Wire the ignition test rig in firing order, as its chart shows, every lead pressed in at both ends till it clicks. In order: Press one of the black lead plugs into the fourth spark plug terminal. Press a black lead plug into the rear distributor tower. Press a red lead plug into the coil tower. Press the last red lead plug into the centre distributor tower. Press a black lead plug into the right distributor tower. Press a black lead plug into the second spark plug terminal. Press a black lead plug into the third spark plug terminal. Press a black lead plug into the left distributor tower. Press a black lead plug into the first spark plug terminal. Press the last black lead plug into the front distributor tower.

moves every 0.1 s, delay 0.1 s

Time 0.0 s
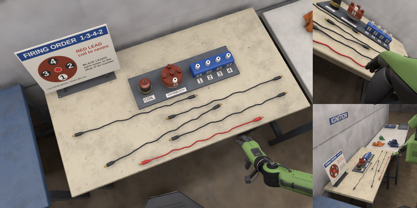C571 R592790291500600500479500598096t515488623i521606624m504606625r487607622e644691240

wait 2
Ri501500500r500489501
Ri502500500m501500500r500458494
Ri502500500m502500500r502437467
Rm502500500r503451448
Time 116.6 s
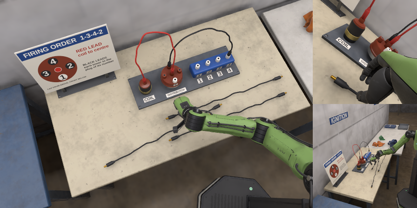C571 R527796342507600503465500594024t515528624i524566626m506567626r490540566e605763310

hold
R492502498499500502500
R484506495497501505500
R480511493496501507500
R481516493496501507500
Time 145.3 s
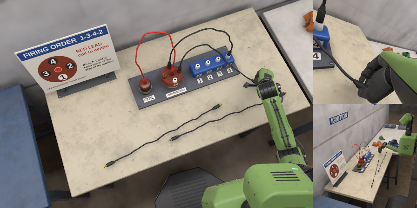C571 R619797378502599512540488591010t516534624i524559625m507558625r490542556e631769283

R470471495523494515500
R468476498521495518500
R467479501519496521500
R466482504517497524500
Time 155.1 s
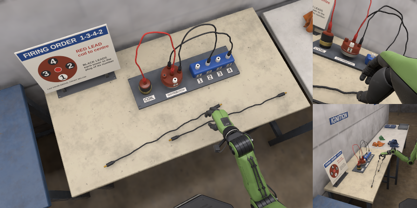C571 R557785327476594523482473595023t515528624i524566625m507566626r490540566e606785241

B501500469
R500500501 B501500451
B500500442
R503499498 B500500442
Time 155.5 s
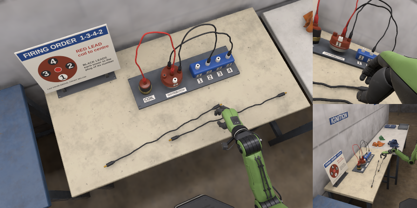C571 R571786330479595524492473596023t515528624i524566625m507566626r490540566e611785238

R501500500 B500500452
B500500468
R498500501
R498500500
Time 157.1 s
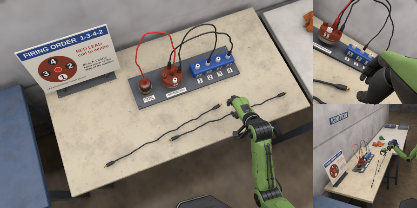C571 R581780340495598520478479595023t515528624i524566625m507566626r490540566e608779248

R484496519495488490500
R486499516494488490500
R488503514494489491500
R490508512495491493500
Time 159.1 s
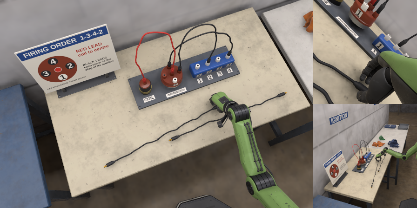C571 R571806350511599504454502589023t515528624i524566625m507566626r490540566e599770259

R500507499
hold
hold
Rt500505500i500497501m500494500
hold
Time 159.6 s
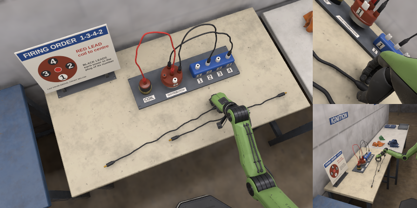C571 R571807350511599506454500589023t515528624i524565625m507566626r490540566e599770258

Ri500496500m500494499
Rt500504500i500494500m500495500
Rt500501500i500498500m500499500
Rt501516495i499491497m499493497r500500498
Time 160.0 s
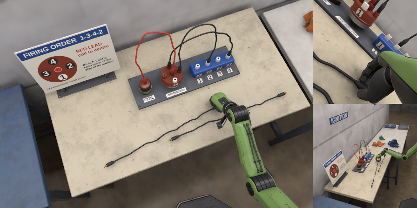C571 R571807350511599506454499589014t515532625i523563626m507560626r490540566e599770258

Rt503530487i498485494m499486492r500500497
Rt504535482i497482492m499482490r500500497
Rr500500497
Rt505536481i497481492m497480489r500500497
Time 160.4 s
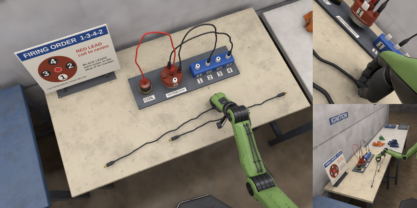C571 R571807350511599506454500589009t515535624i523560625m508559625r490540563e599770258

Rt504535482i498482493m495481490r500500497
Rr500500497
Rt504533484i499483494m497482491r500501497
R502500497500501500500t503530486i498486495m495484492
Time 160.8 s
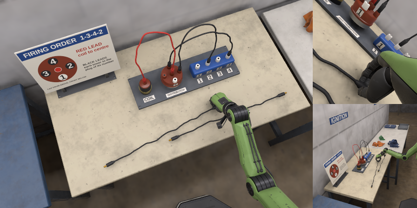C571 R571807350511599506454500589009t516535624i523559625m510559625r490540560e599770258

R503488494502503502500t502528487i497488495m495485493r500501498
R506476491506507507500t502525490i497489496m496486494
R509468486510511511500t502523491i498489496m498487494r500501499
R512470480512514515500
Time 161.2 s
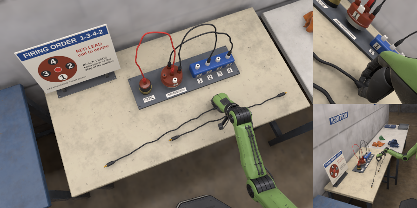C571 R572803349507599509458495591009t515535624i523560625m507559625r490542557e601773255

R514473478513516518500t502522491i499490496r499501499
R515477477512517520500
R515480476511516522500t503524490i498489496
R515481476510515523500t503526489i498488496m498486493
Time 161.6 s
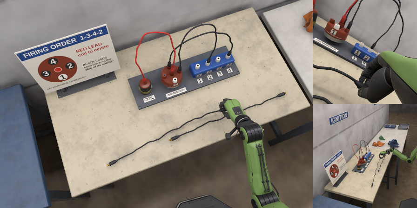C571 R576791341487596527482471594010t515534624i524560625m507559625r489543556e607782241

R515483476509514524500t503528488m498485493
R515483476507513525500i498487495
R514484477506512526500m500486493
R514485477505510527500
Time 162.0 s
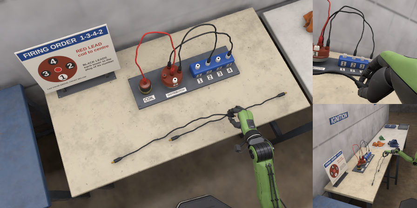C571 R582783331464583544514458590009t515535624i524560625m505558625r489543556e616787225

R514486478504509527500
R514486478503507528500t502524490i498489496m500488494
R514486479502506529500t502519493i499492497m500490495
R513487480501504529500t502520493i499491497
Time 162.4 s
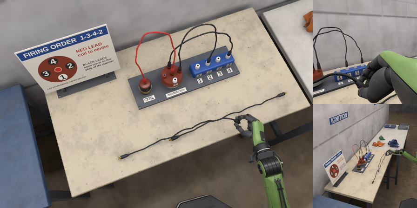C571 R586776322443562554540463584009t515535624i523560625m505558625r489543556e627787212

R511487483500503529500t502519493
R509489485498502527500
R508490488497501526500
R506491491497500523500t502521492
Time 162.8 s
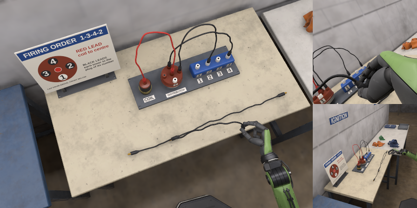C571 R591770315426535558555482581010t515534624i523560625m505558625r489543556e640785204

R504492493497500521500
R502495496498500515500
R501498498
R500499500500500502500
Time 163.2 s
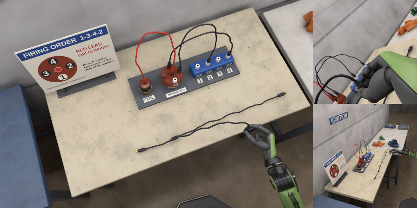C571 R592766312419515557558502582010t515534624i523560625m505558625r489543556e646782200

hold
hold
hold
B500500506
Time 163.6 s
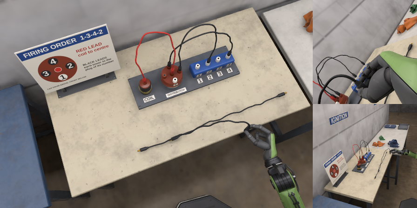C571 R592766312419513557558503582010t515534624i523560625m505558625r489543556e646782200

B500500518
B500500535
B500500550
R498500500 B500500561
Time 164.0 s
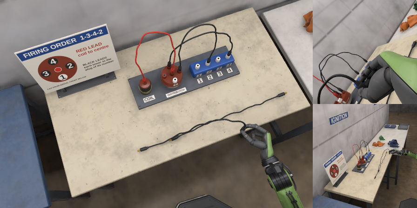C571 R587766312416513553554503584010t515534624i523560625m505558625r489543556e646782204

B500500570
B500500575
Rt501521492i498490497 B500500576
B500500574
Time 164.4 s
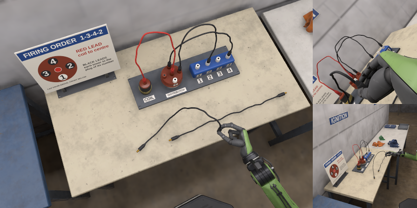C571 R561766311408513537537503593010t515534624i523560625m505558625r489543556e640782215

B500500567
B500500557
B500500544
R501500500 B500500530
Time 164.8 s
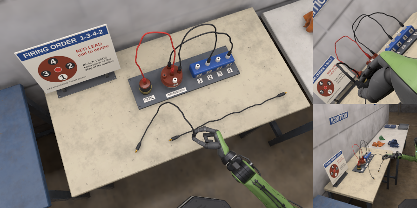C571 R537766305403513518519503598010t515534624i523560626m505558625r489543556e632782226

B501500514
Rt500520492 B506500503
B516500498
B529500499
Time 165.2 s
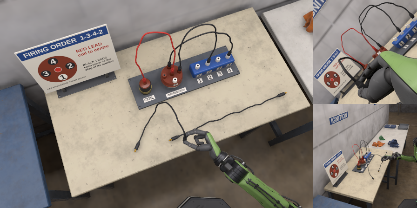C571 R530766303402513513513503599010t515534624i523560626m505558625r489543556e629782230

B542500500
B552500500
B561500500
B566500500
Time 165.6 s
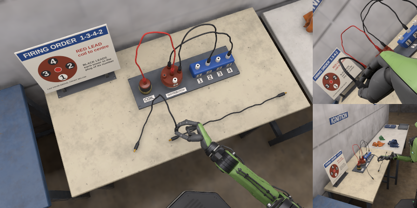C571 R519766315402513513513503599010t515534624i523560626m505558625r489543556e619782241

B568500500
B567500499
B564500500
B558500500
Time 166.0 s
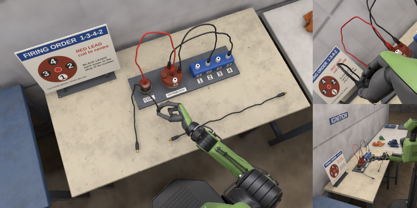C571 R501766335402513513513503599010t515534624i523560626m505558625r489543556e601782262

B549500500
B538500500
B526500500
B513500500
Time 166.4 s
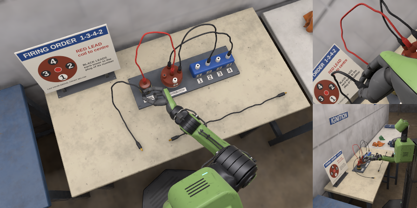C571 R487766351402513513513503599010t514534624i523560626m505558625r489543556e587782277

B503500495
B499500486
B499500473
R500500501 B500500460
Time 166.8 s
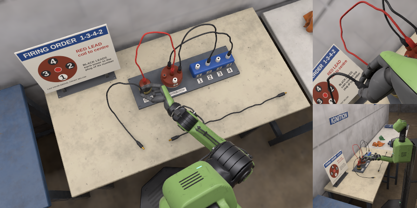C571 R487766353402513514515503599010t514534624i523560625m505558625r489543556e585782279

B500500449
R501500501 B500500439
B500500431
B500500425
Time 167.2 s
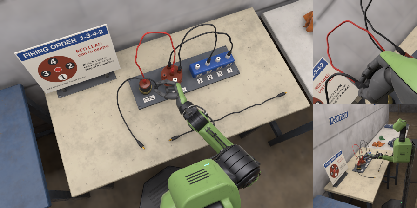C571 R504766359405513527528503596010t514534624i523560625m505558625r489543556e592782272

B500500421
B500500418
B500500417
B500500419
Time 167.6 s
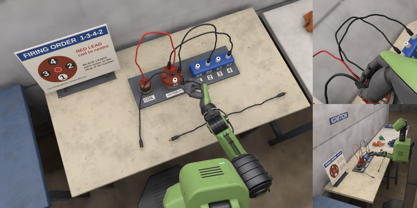C571 R533766362413513547548503588010t514534624i523560625m505559625r489543556e600782258

B500500422
B500500427
B500500434
B500500444
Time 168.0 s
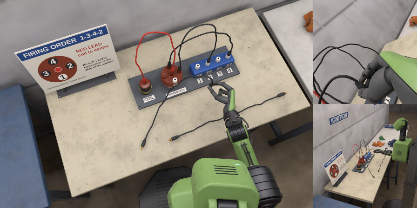C571 R562766359426513566566503575010t514534624i523559625m505559625r489543556e604782243

B500500454
B500500465
B500500477
B500500489
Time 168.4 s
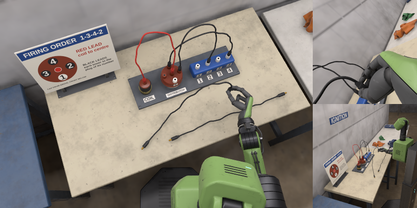C571 R580766354435513575576503565010t513534624i523559625m505559625r489543556e605782233

R498500500
hold
R499500500
hold
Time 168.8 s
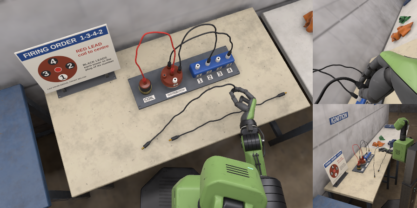C571 R582766353437513577577503563010t513534624i523559625m505559625r489543556e604782231

hold
hold
hold
hold
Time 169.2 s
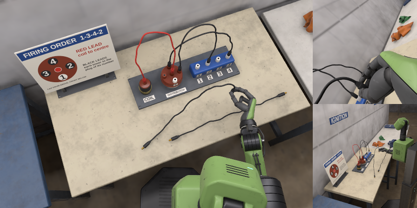C571 R582766353437513577577503563010t513534624i523559625m505559625r489543556e604782232

R502500497500499497500
R505499494499497493500
R508499492499496489500
R509500492499495488500
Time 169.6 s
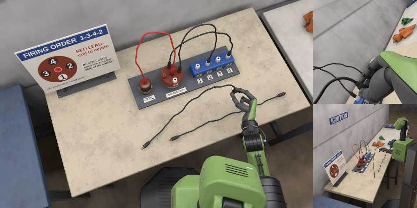C571 R583766352436518575576498565010t513534624i523559625m505559625r489543556e608780231

R510500495499495486500
R511500501500496485500t503521492i499491496
R514502518504498488500
R516506535509501492500
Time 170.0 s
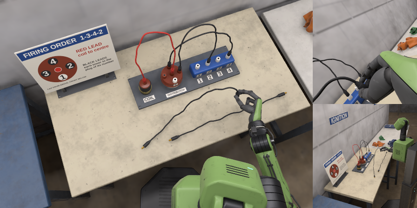C571 R587767351436531571570484570010t513534624i523559625m505559625r489543556e621774230

R510511546511505498500t504524491i499489496m500487494
R499515550510507504500t504528488i499487495m500485493
R487514551507507510500t505532485i498485494m500483491
R480510551502507514500t505533484
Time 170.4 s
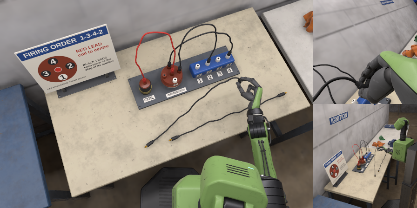C571 R591771369441521578574474562009t514534624i524559625m506559625r489543556e611781242

R476508551499505515500t505532485m498484492
R477506550497503513500t505531486i498487495m496485493
R479506546496502510500t505529488i498489496
R482504541495501508500t506527489m497485493
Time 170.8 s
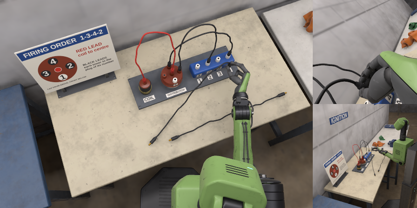C571 R582774390443510582581490557009t513535624i524558625m508560626r489543556e589786262

R485503533495500506500t506525490i498490496m498486493
R488502526496500504500t506523491i498490496
R494502514497500502500t505522492i498491497m499487494
R498500505
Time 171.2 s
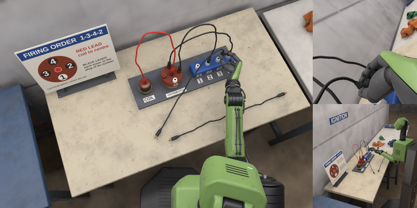C571 R576775403443511581582499558010t514534624i523559625m507559625r489543556e581783276

Rt504523491
hold
hold
Rt504524490i499489495
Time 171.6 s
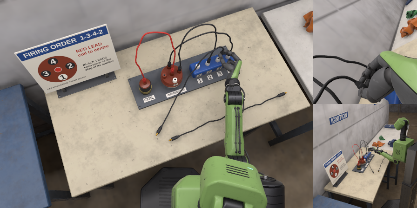C571 R576775403443511581582500558010t515534624i522560625m506559625r489543556e581783278

hold
Rm500487493
Rt504526489i499488496m499486493
R500503500t505529487i498486495m499484492
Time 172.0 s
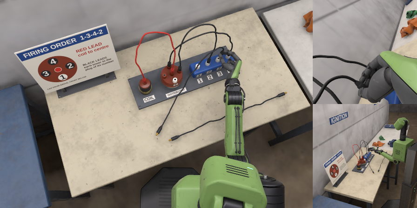C571 R576775403443511581582500558010t515534624i523559625m507559625r489543556e581783278

R498508502501500501500t505530486
R498512503t504529487
R498512502t504528487m498485492
R499511501
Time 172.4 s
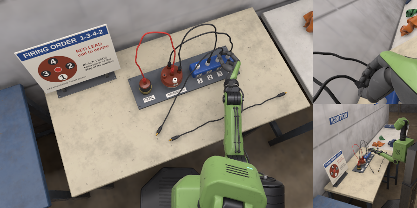C571 R575779404442510581582500558009t515535624i522559625m508559625r489543556e580783278

R500509500t504526489i499488496m498486493
R500507500
R500506500
R500505500t503525489
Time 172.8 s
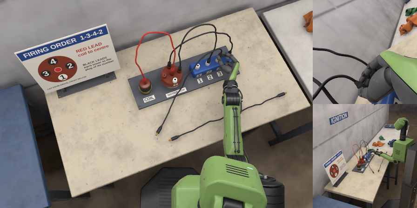C571 R575782404442510581582500558009t516535624i523559625m508559625r489543556e580783278

R500503500t503524491i498489496m498487494
R500504500t503523491
hold
Rt503522491i499490496
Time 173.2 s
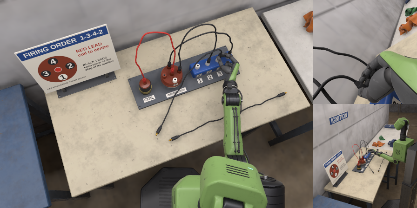C571 R575783404442510581582500558010t515535624i523560625m507559625r489543556e580783278

hold
hold
R498505500502500496500t504528488i498487495m498484492
R497509500504499493500t505536481i497482492m498480488
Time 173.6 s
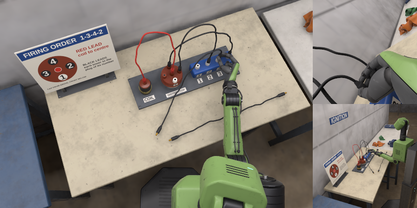C571 R575783404442510581582499558010t515535624i524560625m507559625r489543556e580783278

R498512500503500495500t505537480m498479488
R499512500501500498500t506538480i496480492m499478488
R499515500t505538480
R499517500i497479491
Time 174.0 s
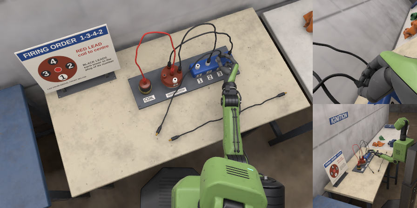C571 R575785404443509581581491558009t517536624i522560625m507559625r489543556e580782278

R499519500
R498520499t502536480
R498515500
hold
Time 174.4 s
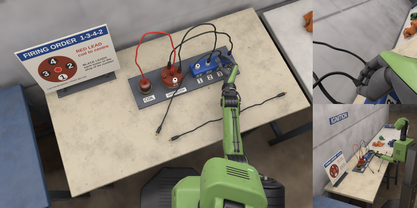C571 R575787404443508582581490558008t521537624i527561626m507559625r489543556e580782279

R498514500t500537479m498480489
hold
R498513500t500529486i494484493m498484492
R499506500498500500500t499510497i497494499m499494498
R499500500499500500500t500499500i501500500m500501500
R499499500500500500500t500498500i501501500m501502500
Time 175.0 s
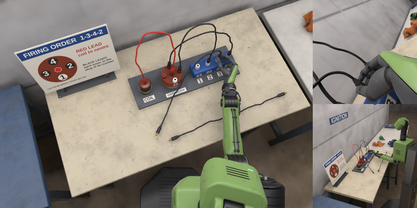C571 R575787404443508582581490558009t521536624i527562626m506559625r489543556e580782279

R500498499t500497499i501503499m500503499
R503496494501500499500t499497500i500504500m500504500
R508494489502500498500t497494500i499505499m499506500r500498504
R512491483503500496500t496495501i497502500m499503501r500499505
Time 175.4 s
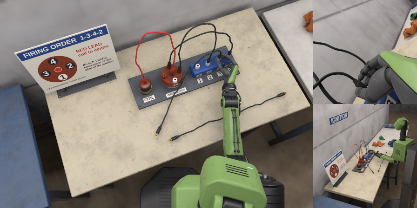C571 R576786403443508582581490558016t521533623i528565626m507563625r489543556e581783277

R515487479503500494500t496497501i497500500m500501500r501499505
R517478476502500490500t497499500i497499500r501499506
R518470474500500487500
R516464476497501485500i499499500r500499504
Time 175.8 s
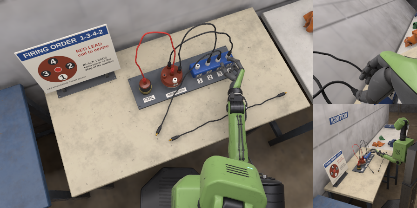C571 R582781395444511582580481557023t516528624i525567626m507566625r490541562e586785269

R513461480494501484500
R509459485492502484500
R507458487491503484500t499500500
R505456489490503485500
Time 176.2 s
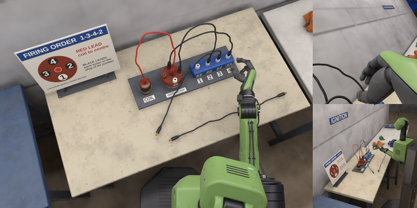C571 R588766386450529581575468558023t516528624i524566626m507566625r490540566e596785263

R504454490489504486500
R503451491488505488500
R503449492487505489500
R503448493487504491500
